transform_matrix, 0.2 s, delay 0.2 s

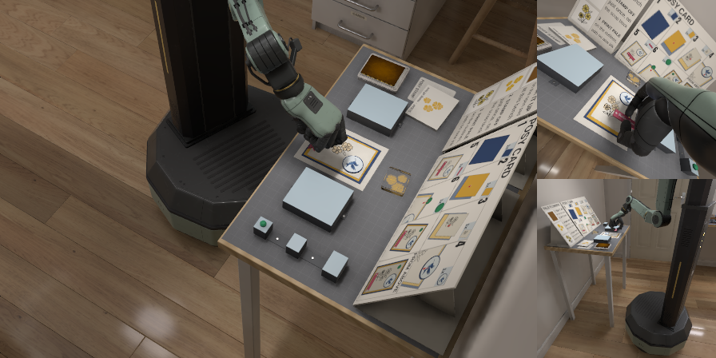R 501 -59 860, 0 0 -100, 91 41 0, 2, tips 22 41 128, 24 71 130, 8 53 78, -13 50 69. Base. Camera 1178 -664 2079, -45 31 -84, 56 83 1
matrix: -0.410 0.912 0.003 0.501 0.912 0.410 -0.005 -0.059 -0.005 0.001 -1.000 0.860; gripper: 0.002; thumb: 0.022 0.041 0.128; index: 0.024 0.071 0.130; middle: 0.008 0.053 0.078; ring: -0.013 0.050 0.069
base: 0.000 0.000 0.000

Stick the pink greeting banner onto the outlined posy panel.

matrix: -0.411 0.911 0.000 0.490 0.911 0.411 0.001 -0.046 0.001 0.000 -1.000 0.836; gripper: 0.000; thumb: 0.023 0.044 0.127; index: 0.024 0.068 0.129; ring: -0.013 0.050 0.070
